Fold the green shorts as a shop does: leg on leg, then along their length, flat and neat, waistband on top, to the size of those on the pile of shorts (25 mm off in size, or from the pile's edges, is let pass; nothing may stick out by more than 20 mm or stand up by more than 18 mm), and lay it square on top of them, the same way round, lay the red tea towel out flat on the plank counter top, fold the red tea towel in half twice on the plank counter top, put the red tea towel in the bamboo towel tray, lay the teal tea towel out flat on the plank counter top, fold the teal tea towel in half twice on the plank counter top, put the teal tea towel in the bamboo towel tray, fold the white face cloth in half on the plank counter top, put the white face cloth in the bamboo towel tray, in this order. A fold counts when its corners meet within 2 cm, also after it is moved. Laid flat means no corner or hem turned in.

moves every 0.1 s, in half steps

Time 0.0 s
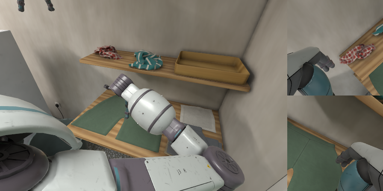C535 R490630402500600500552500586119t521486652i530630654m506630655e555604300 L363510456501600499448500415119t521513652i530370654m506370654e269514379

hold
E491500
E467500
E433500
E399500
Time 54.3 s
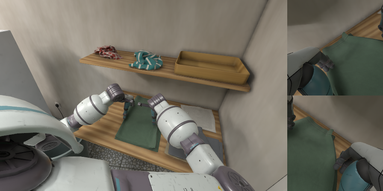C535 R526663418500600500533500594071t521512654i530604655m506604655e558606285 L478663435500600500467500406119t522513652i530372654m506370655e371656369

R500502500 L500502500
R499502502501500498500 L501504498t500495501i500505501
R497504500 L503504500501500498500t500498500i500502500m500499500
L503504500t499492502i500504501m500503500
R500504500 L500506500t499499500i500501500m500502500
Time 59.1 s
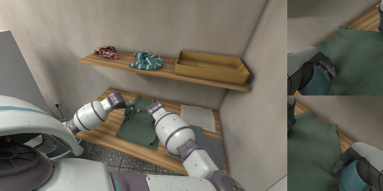C535 R525674418500600501533498594030t523537651i530585653m506590653e556611284 L479675434501600502467502406051t522477653i530405655m506405654e369658364

Rt499498501i500500501 Lt500503501i500502500m500501500
Rt499493502i500503501m500501501 Lt500497500
Rt499488502i500506501m500503501 Lt500491499i500505499m500503499
Rt499488502i500507501m500504501 Lt501486498i500507499m500504499
Rt500490501i500506501 Lt501489498
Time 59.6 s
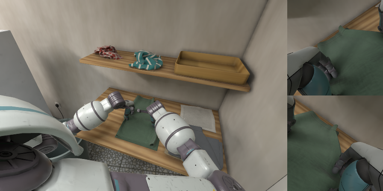C535 R525674418501600502533498594043t521528653i530590655m506592654e556611284 L479675434501600501467502406042t521472652i530410654m506407654e369658364

Rt500492500i500504500 Lt500495499i500502500
Rt500494500i500503500 Lt500500501m500502500
Lt500502501i500499500
Rt500502500i500499500 Lt500502501
Rt500509499i500495499m500498499 Lt500504501i500498501m500500501
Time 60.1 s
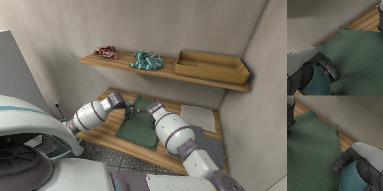C535 R525674418501600501533498594052t521521653i530594655m506593655e556611284 L479675434501600502467502406037t522468652i530412654m506409654e369658364

Rt501517498i500490499m500495499 Lt499506501i500498501
Rt502522496i500487498m500493499 Lt500506501
Rt502521495i500486497m500492498 Lt500503500i500501500m500502500
Rt501512497i500491498m500493499 Lt500502500m500503500
Rt500504500 Lt500499500i500503500m500503500
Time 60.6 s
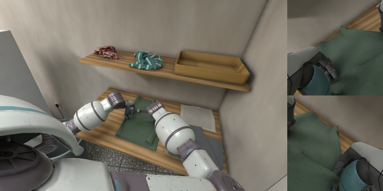C535 R525674418500600501533498594012t523547649i530577652m506583652e556611284 L479675434501600502467502406040t521471653i530411655m506411655e369658364

Rt499496502i500500501m500498501 Lt500497500m500501500
Rt499494502i500502501 Lt501487498i500508499m500504499
Rt499494502i500502501m500499501 Lt502479495i500513497m500507498
Lt502478494i500514496m500509497
Rt499494501i500503501m500501500 Lt501485496i500510497m500507498
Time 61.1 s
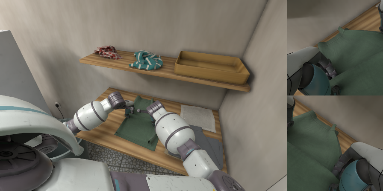C535 R525674418501600502533498594019t522540652i530579653m506581654e556611284 L479676434501600502467502406010t523451648i530424652m506419652e369658364

Rt499495502i500505502m500501501 Lt500491498i500508498m500505499
Rt499493502i500503502 Lt500495499m500504500
Rt500498501i500499501m500497501 Lt500493498i499508498m500504500
Rt500504499i500497499m500498499 Lt500494499i499507499m500504500
Rt501513497i500492497m500496498 Lt500497500i500505499
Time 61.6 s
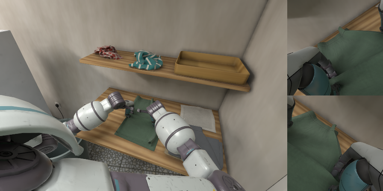C535 R525674418501600502533498594021t521538653i530579654m506580654e556611284 L479675434501600502467502406004t523449649i529426653m506423653e369658364

Rt501515496i500491497m500496498 Lt499500501i500504500
Rt502518495i500489497m500494498 Lm500502500
Rt502515495i500491498 Lt499501501i500503500
Rt501512496i500492498m500496499 Lt500494498i500507498m500503500
Rt501512496i499491497m500495499 Lt500493498m500504500
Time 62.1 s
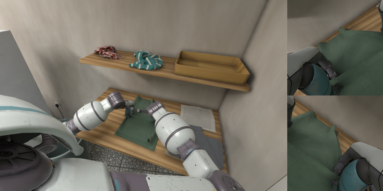C535 R525674418500600502533498594001t523552650i530572652m506575652e556611284 L479675434501600502467502406004t523451650i530427653m506425653e369658364

Lt501487495i500511496m500506498
Rt501513495i500490497m501495499 Lt501485495i500512496m500506498
Ri500489497
Rm500495498 Lt501485494m500505498
Rt502514495i499489496m500495498 Lt501484494i499513495m500506498
Ri500488496
Rt502515495
Rm500495498 Li500514495
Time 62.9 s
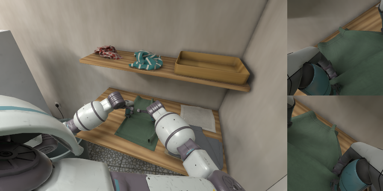C535 R525674418500600502533498594000t523552651i530572654m506572653e556611284 L479675434501600502467502406002t523449651i530428654m506427653e369658364

Rm500494498 Lm501506498
Rt501516494i499487495
hold
Rt501515494
Rt501514495i499488496
Rt501512495i499489496m501495498
Rt500504499i500494499m500498500
Rt499492502i500501501m500503501
Rt499489502i500504501m500504501
Rt499489502
Rt500491501i500505500
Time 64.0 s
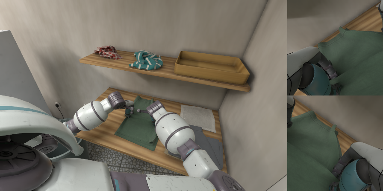C535 R525674418500600502533498594012t521542653i529574655m506576654e556611284 L479675434501600502467502406002t523450651i530428654m506427653e369658364

Rt500494501
Ri501503500
Rt500494501i501505501m500502500
hold
Rt500493500i500506500m500504500
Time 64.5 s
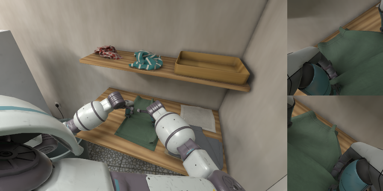C535 R525674418501600501533498594021t521537654i530579655m506577655e556611284 L479675434501600502467502406002t523450651i530428654m506427653e369658364

Rt500494500i500505500
hold
Rt500497500
Rt500495500i499504500m500503500
Rt500496500
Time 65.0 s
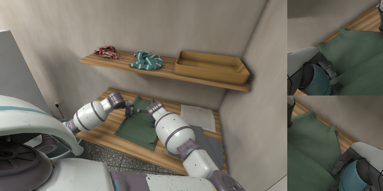C535 R525674418500600501533498594031t521531653i530584655m506581655e556611284 L479675434501600502467502406002t523450651i530428654m506427653e369658364

Rt500494500i499505500m500505500
Ri500504500m500503500
Rt500494500i500505500m500505500
Rt500495500i500504500m500503500
Rt500494500i500506500m500505500
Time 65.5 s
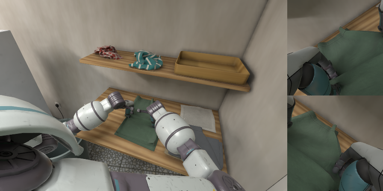C535 R525674418500600501533498594044t521525653i529591654m506588655e556611284 L479675434501600502467502406002t523450651i530428654m506427653e369658364

Rt500495500m500503500
Rt500493500i501506500m500505500
Rm500503500
Rt500493500i501505500m500504500
Ri500504500m500503500
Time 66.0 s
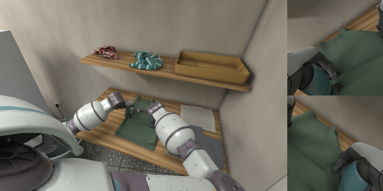C535 R525674418500600501533498594058t521518653i530598654m506594655e556611284 L479675434501600502467502406002t523450651i530428654m506427653e369658364

Rt500494500i500505500m500505500
hold
Rt500494500i500506500m500505500
Rm500503500
Rt500493500i500506500m500504500
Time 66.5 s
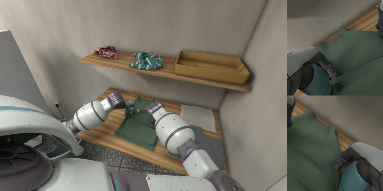C535 R525674418500600502533498594069t522513653i530604654m506600655e556611284 L479675434501600502467502406002t523450651i530428654m506427653e369658364

Rt500494500i499504500
R500502500t500493500i499505500m500504500
Rt499492500i500506500m500504500 Li499514495
hold
Rm500501500 Lt501483494
Ri500506500 Lm500506498
hold
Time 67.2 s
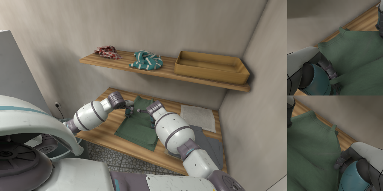C535 R525674418500600501533499594074t522511653i530605654m506605655e556611284 L479675434501600502467502406001t523450651i530428654m506427654e369658364

Rt499493500 Lt501483493i500515494m500507497
hold
hold
Ri501506500
hold
R500506500
R500508500
R500508500
R500510500t499492500
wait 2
R501510498503500500500
hold
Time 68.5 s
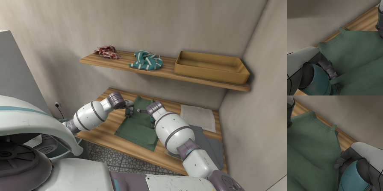C535 R525674418500600502533498594074t522511654i530605655m506605655e556611284 L479675434501600502467502406001t523449651i530428654m506428654e369658364

Rt499500500i500499500m500498500
Rt500503500i500497500
Rt500513499i500491499m500495499
Rt501522498i500486499m500492499
Rt501525497i500484499m500491499
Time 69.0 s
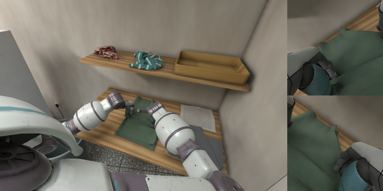C535 R525674418500600501533499594059t521519653i530596654m506600654e556611284 L479675434501600502467502406001t523449651i530428654m506428654e369658364

Rt501518498m500491499
Rt501508499i500495500m500495500
Rt500495501i500502500m500501501
Rt499486502i500509501m500505501
Rt499484502i500510501m500506501
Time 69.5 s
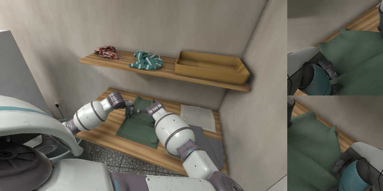C535 R525674418500600502533498594045t522529652i530593654m506596654e556611284 L479675434501600502467502406001t523449651i530428654m506428654e369658364

Rt499484502i500510501
Rt500486501i500507500
Rt500488500
Rt500490500
Rt500499500i500501500
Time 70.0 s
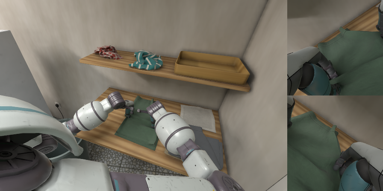C535 R525674418500600502533498594063t521516653i530600655m506599655e556611284 L479675434501600502467502406001t523449651i530428654m506428654e369658364

Rt501509500i500496500m500498500
Rt501518498i500490499m500495499
Rt502526496i500485498m500492498
Rt502524495i500486498m500492498
Rt501514497m500494499
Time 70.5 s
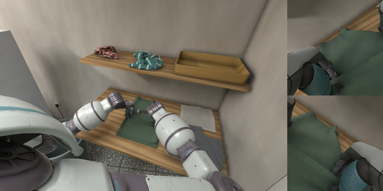C535 R525675418500600502533498594030t522539650i530588653m506591653e556611284 L479675434501600502467502406001t523449651i530428654m506428654e369658364

Rt500502500i500496500m500496500
Rt499495503i500499501m500498501
Rt499494503i500500501
Rt499494502m500499501
Rt500494501i500501500
Rt500491502i500503501m500502501
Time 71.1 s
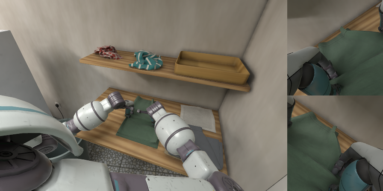C535 R525675418500600503533497594027t522539651i530586654m506587654e556611283 L479675434501600502467502406001t523449651i530428654m506428654e369658364

Rt499487502i500505501m500504501
Rt499487502i500505501m500505501
Rt499487501i500505500m500503500
Rt500489501i500504500
Rt500490501i500504500
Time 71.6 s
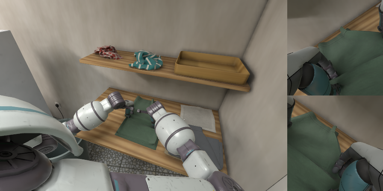C535 R525674418500600502533498594043t521527653i530591654m506591655e556611284 L479675434501600502467502406001t523449651i530428654m506428654e369658364

Rt500491501
Rt500498501i500501501
Rt501507500i500496500m500498500
Rt501515498i500491499m500495499
Rt502522495i500486497m500492498
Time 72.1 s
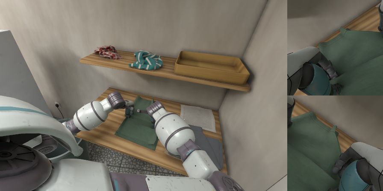C535 R525674418500600502533498594034t522533652i530587654m506588654e556611284 L479675434501600502467502406001t523449651i530428654m506428654e369658364

Rt502522495i500486497m500492498
Rt501513497i500491498
Rt500502500i500497500m500497500
Rt499496502i500500501m500499501
Rt499494502i500501501
Rt499494502
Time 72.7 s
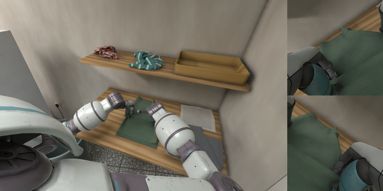C535 R525675418501600503533497594016t522544651i530580653m506581653e556611283 L479675434501600502467502406001t523449651i530428654m506428654e369658364

Rt499495502i500501501
Rt499495502i500502501m500500501
Rt499495502
hold
Rt500497501i500500501m500499500
hold
R500508500t500501500i500498500m500498500
Rt501509498i500493498m500495499
Rt501518494i500488496m501492497
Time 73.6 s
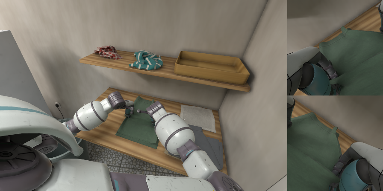C535 R525675418500600503533497594011t522545651i530577654m506577654e556611284 L479675434501600502467502406001t523449651i530428654m506428654e369658364

Rt502519493i500486495m501492497
hold
Rt501514495i499491497
hold
Ri499491498m500495499
Rt502515495i500490498
Ri500490497
Rt502516494i500489496m500494498
R501504498t502517494
R501498498 L500496500501500498500
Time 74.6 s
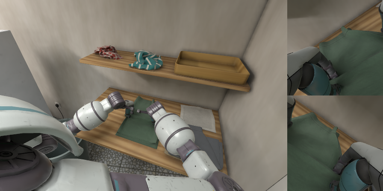C535 R525674418500600503533497594004t522549651i530572653m506573653e556611283 L479675434501600502467502406001t523449651i530428654m506428654e369658364

R502492501 L500490500503500500500
R502482501501500498500i499488496m500494498 L500482500503500500500
R500472500 L500474500503500500500i499515495e501494511
R500466497504500498500 L500466500e501494514
R498462499504500498500t502518493m501494498 L500464500504500498500e501496511
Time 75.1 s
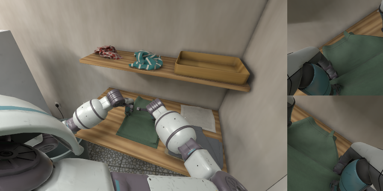C535 R525669418501600504533496594003t522549651i529573653m506573653e557610283 L479670435501600504467504406001t523450651i530428654m506428653e369657366

R500464497507500498500 L500464497508500496500t501482493
R498462499510500498500 L498464496511500496500i499515494m500507498
R500462497514500496500i500487496e509490482 L498462496513500497500
R500460497514500496500 L500464497513500497500
R500462497514500496500 L500464497514500496500t501481493i499516494
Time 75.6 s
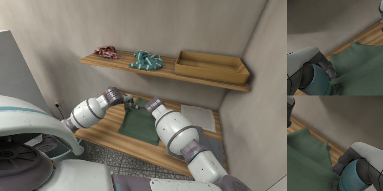C535 R525658418505599515533485593003t522549651i529572654m506572654e559607279 L479659434505599515468515407001t523450651i530428654m505429654e368657367

R500464497514500496500i500487495m500494497 L500464497514500496500
R500468497511500496500t502519493 L498466496511500496500m501507497
R501472498510500498500 L500472497510500498500
R500478500508500496500 L498478499508500496500t502480492
R501486498505500497500m500493498 L500486500507500498500
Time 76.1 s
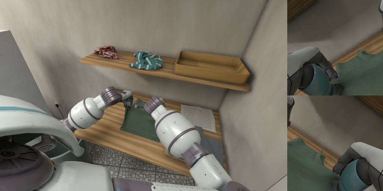C535 R525650418508597524532475591003t522549651i530572654m506572653e560607275 L479651434509597524468525409001t522450652i529428654m506429654e366657366

hold
Ri500486495 L500498500
Rm500493497
hold
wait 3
Re485526493
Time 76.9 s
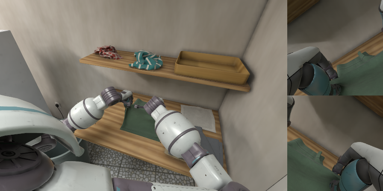C535 R525650418509597524532474591003t523549652i530572654m505572654e560607275 L479651434508597525468526409001t522450652i529428654m506429654e366657366

Re470550489
R497502500e460562489
Re459562490
Re455562492
Re452564492
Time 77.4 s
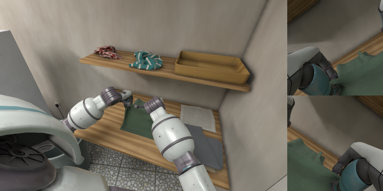C535 R525650418508597524532475591003t523549652i530572654m505572654e550621273 L479651434508597525468526409001t522450652i529428654m506429654e366657366

R500498500e447564496
Re444564499
Re440562501
Re436560503
Re431558506
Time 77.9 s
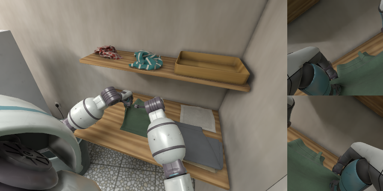C535 R525650418508597524532475591003t523549652i530572654m505572654e536637273 L479651434509597525468526409001t522450652i529428654m506429654e366657366

Re428558509
Re426556512
R499500502500500500500e443540510
R499498502e472518506
hold
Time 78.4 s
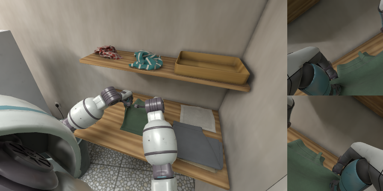C535 R525650418508597524532474591003t523549652i530572654m505572654e521648275 L479651434509597525468526409001t522450652i529428654m506429654e366657366

hold
hold
hold
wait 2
R501490498504500498500 L501490498504500498500
R500478497511500496500 L500478497510500498500e491498505
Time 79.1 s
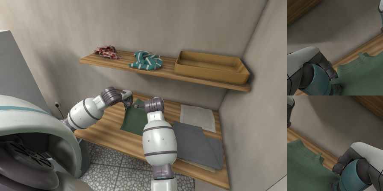C535 R526649418509596526532472591003t523549652i530572654m505572654e521648275 L479650434509596526469528409001t522450652i529428654m506429654e366657366

R501466496517500495500 L501466496515500494500e488496506
R501458496521500494500 L501456496521500494500
R505450497525500492500 L504450495525500492500
R508448496528500491500t501519493 L508448496528500491500
R510448498529500490500 L510450498529500490500
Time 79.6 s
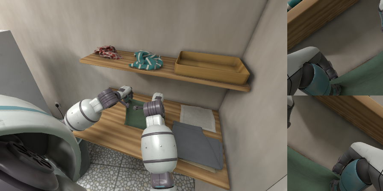C535 R527636418515588545529453583003t523549651i530573654m505572654e520650268 L480637434515588545471548417001t522450652i529428655m506429654e363657367

R513452497529500490500 L513450497529500490500
R515456497529500490500t501519493 L514456496528500491500e493500505
R518458497526500490500m501492497 L518456497526500490500
R524460496525500492500 L527460496525500492500
R532460495523500493500i499485494 L532460495523500493500
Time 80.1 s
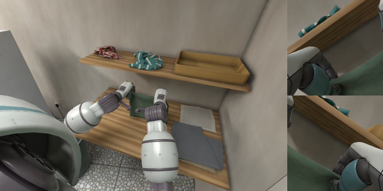C535 R532624418522574564524432570002t523550652i530573654m506572655e517652262 L485625434522574564476568430001t522450652i529428655m506429654e364657367

R543466494522500492500 L542466493522500492500
R550468492522500492500t501519492 L548468492522500492500e530498504
R550472492521500494500 L550472492521500494500
R548478492518500494500 L546476494518500494500
R538482495514502496500 L536484493514502496500
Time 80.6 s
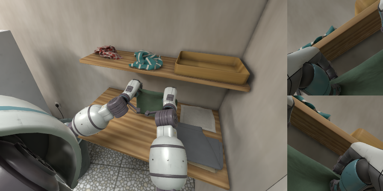C535 R544617416526561575519420557002t523550651i530573654m506572655e518651256 L498617433526560576480580443001t522450652i529428655m506429654e372657367

R527486496511502496500 L527488496510502498500
R514492499 L514492499
L504498498501500498500
L500500500501500498500
R498500499
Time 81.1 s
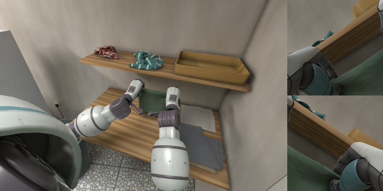C535 R547615416527558577519418554002t523550651i530573654m506572655e517651255 L500616433527557577481582446001t522449652i529428655m506429654e375657367

hold
hold
hold
hold
hold
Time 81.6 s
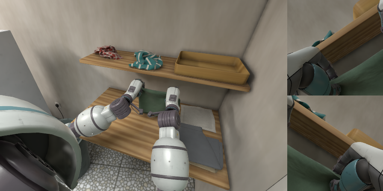C535 R547615416527558577519418554002t523550651i530573654m506572655e517651255 L500616433527557577481582446001t522450652i529428655m506429654e375657367

hold
hold
hold
hold
hold
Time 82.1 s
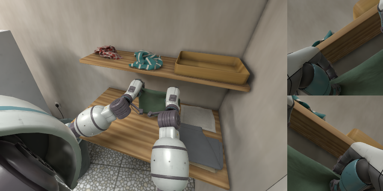C535 R547615416527558577519418554002t523550651i530573654m506572655e517651255 L500616433527557577481582446001t522450652i529428655m506429654e375657367

hold
hold
hold
R510496498 L508496496e504492514
R519494495 L518494494e511486527
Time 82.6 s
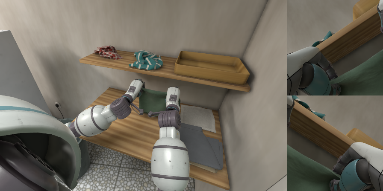C535 R547615416527558577519418554002t523550651i530573654m506572655e518651255 L501616432527557577481582446001t522450652i529428655m506429654e375656368

R532490492503500500500 L530490491e521480535
R540492489 L540492489500500500500e534484522
R550488486 L548488488503500500500e548488508
R555490483 L554490484e552494496
R558494482503500500500 L558494482501500498500e555494493
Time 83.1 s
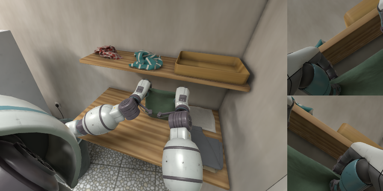C535 R560612413527557578519418553002t523550651i530573654m506572655e525646251 L513613429527556578481583447001t522450652i529428655m506429654e385653372

R556496481 L558494482e555492493
R556500481 L555500483
R556498481 L555500483
R558500482 L555500483
R558500482 L556498481e550488492
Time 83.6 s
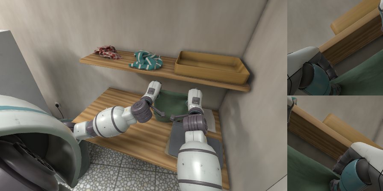C535 R575612408527556578519417553002t523550651i530573654m506572655e534638245 L528613425527556578482583447001t522450652i529428655m506429654e399651369

R556500481 L556500481e549486493
R556500481 L555498483e548484495
R552500483 L551500485e542476508
R545498485 L545498485e535470526
R534498489 L534500489e526472531
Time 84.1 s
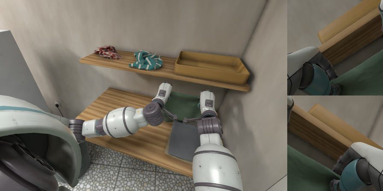C535 R588612404527556578519417552002t523550651i530573654m506572655e542629240 L541613420527556579482583447001t522450652i529428655m506429654e410645371

R525500492 L523500493e518478522
L512498494e510488513
hold
R498500499
hold
